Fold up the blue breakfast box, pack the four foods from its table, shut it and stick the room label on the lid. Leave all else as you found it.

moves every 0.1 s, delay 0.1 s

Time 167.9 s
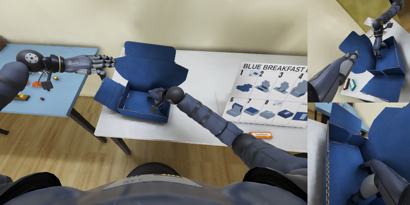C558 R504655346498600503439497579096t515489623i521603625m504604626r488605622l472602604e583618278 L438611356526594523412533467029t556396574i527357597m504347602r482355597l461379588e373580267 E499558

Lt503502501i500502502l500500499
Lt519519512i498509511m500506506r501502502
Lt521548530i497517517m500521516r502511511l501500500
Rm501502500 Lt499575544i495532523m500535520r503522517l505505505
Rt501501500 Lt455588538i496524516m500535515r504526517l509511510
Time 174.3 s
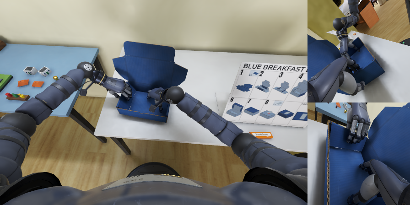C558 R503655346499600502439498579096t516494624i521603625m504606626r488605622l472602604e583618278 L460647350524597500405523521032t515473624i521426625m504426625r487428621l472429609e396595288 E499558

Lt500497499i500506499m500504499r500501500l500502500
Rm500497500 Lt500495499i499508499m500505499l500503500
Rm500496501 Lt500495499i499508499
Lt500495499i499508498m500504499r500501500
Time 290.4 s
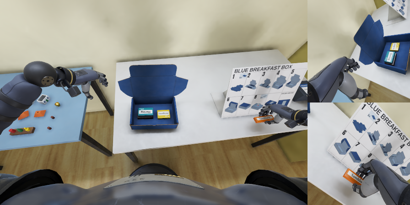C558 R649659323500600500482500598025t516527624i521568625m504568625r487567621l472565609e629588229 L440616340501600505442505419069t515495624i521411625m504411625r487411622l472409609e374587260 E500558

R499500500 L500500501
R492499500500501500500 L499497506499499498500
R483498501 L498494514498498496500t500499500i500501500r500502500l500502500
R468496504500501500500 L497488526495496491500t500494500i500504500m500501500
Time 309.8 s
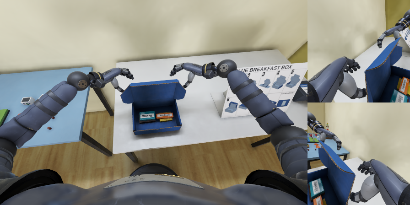C558 R531626360451587495441471576069t513504624i521588625m504588625r488589622l472590609e608602277 L472626355550586505459529414069t513495624i521412625m504412625r488411622l472409609e386599271 E500558

R489501485t502521499i500490500m500495499r500495500l500495501 L516500487t502496500i500504500m500504500r500504500l500504501
R493504482t504533496i500484499m500492499r500496500 L514502485t503489500i499505500m500503500
R497507480t505536492i500481497m500489498r500495500l500496500 L512505482t504475499i499511500m500506500r500505500l500505500
R500508479t503491501i500504500m500498501 L509509478t506464493i499518498m500510498l500503500
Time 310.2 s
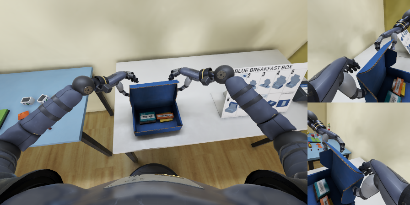C558 R528628354451587495442471576033t513530622i521575625m504580624r488584622l472585609e610603272 L476627349550587505459529414055t512487624i521418625m504415625r488415622l473414610e387602268 E500558

R501510478t502480502i500506500m500500501r500497500l500497500 L505511477t505472495i500514499m500508499r500505500l500504500
R501513479t502476502i500507501m500502501r500498500 L503513478t502511501i501495500m500500501r500503500l500502500
R502514481t502488500i500501500m500499500r500498500l500498500 L502515478t501521503m500498501r500503500l500502500
R503515482t502495500i500498500 L502517479t501523503i501494501r500501500
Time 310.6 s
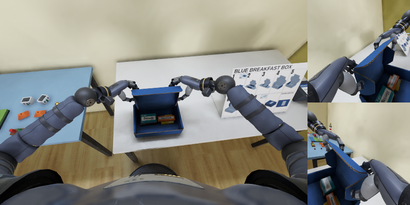C558 R529633345451587495442471576059t515507624i521582625m504580625r488581622l472582609e613604265 L478633340550586506459529413046t514482624i521420625m504421625r488420622l473418609e386604260 E500558

R503515483t502500500r500499500 L503516481t502513500i500498500
R502509489t501514500i500494500m500497500r500495500l500496500 L502510488i500501500
R500503496t501532496i500486499m500493499 Lt501491500i500504500m500501500r500504500l500504500
Rt502544489i500478496m500490497 Lt501473497i499511499m500505499
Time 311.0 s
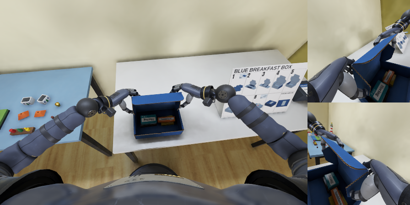C558 R530637340450587495442471576044t515517624i521578625m504576625r488577622l472579609e615604261 L478637334550586506459529413058t515493624i521418625m504421625r488421622l473419610e386605256 E500558

Rt502527493i500484497m500494498 L500501501t503458491i499519497m500509498
R500501500t501511497i500485497m500491499r500495500l500495500 Lt503465490i499519496m500508498
Rt499496502i500492499m500494501r500489500l500489500 Lt502485496i500511498m500505499r500501500l500501500
Rt498492503i500496500m500496501r500489500l500489500 Lt501501501m500506500r500509500l500509500
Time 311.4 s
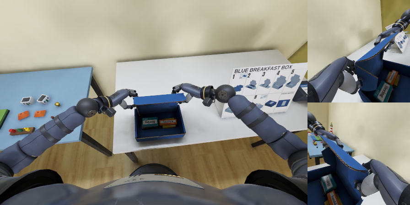C558 R530637340450587495442471576013t517537620i521564623m504565623r488570622l472572609e615604261 L478637334550586505459529413014t515460619i520432624m504430623r488424622l473422609e386605256 E500558

Rt498493503i500498501m500499501r500491500l500491500 Lt500507503i501504500m500504501r500510500l500510500
Rt498496502i500499501m500500501 Lt500508503i500502500r500509500l500508500
Rt499498501i500500501 Lt501506503i500500501l500504500
Rr500498500l501498500 Lt502504502m500500501r500503500l500503500
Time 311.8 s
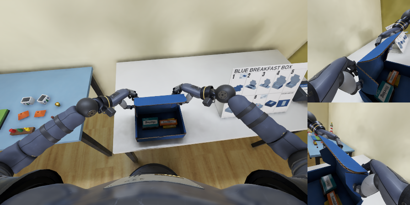C558 R530637340450587495442471576023t515527624i521565625m504565625r488562622l472564609e615604261 L478637335550586505459529413020t513469623i521433624m504434624r488435622l472433610e386605256 E500558

Ri500499500m500499500 Lt502503501
Rt500501500 Li500499500m500499501
Rt500501500i500499500l500499500 Lt502503501
Rt500501500 Lt502500500m500501500r500501500l500501500
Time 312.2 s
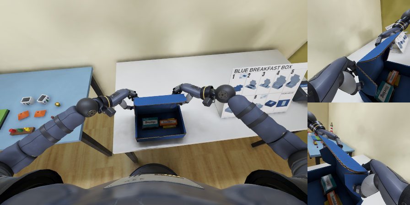C558 R530637340451587495442471576024t515525624i521565625m504564625r488560622l473562609e615604261 L478637335550586505459529413024t513472624i521432625m504433625r488437622l472434610e386605256 E500558

Rt500501500 Lt502512500i500490500m500488500r500484500l500484500
Lt502508501i500493501m500491501r500487500l500487500
Rt500501500i500499500 Lt502504501i500498501m500496501r500494500l501495499
Lt502508501i500496500m500496500r500495500l500495499
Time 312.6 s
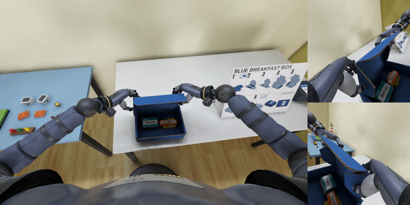C558 R530637340450587495442471576025t515525625i521566626m504564625r488560622l473562609e615604261 L478637334550586505459529413040t513480624i521425626m504425626r488425622l472423610e386605256 E500558

Lt502508500
Lt502508500l500495500
Lt502505500
Rm500501501 Lt502503500
